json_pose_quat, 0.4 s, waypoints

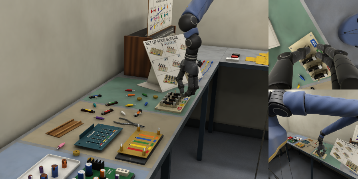R 342 -568 905, 5 -13 -99, -38 92 -14, 17, tips 0 -20 176, 15 19 178, -15 19 178. Base. Camera 902 998 1465, -18 -93 -32, -98 18 2
{"arm": {"position": [0.342, -0.568, 0.905], "rotation": [0.012, -0.194, 0.978, -0.069], "gripper": 0.017, "thumb": [0.000, -0.020, 0.176], "index": [0.015, 0.019, 0.178], "middle": [-0.015, 0.019, 0.178]}, "base": [0.000, 0.000, 0.000]}

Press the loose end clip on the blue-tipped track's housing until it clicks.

{"arm": {"position": [0.339, -0.567, 0.889], "rotation": [0.011, -0.193, 0.979, -0.067], "thumb": [0.000, -0.021, 0.177]}}
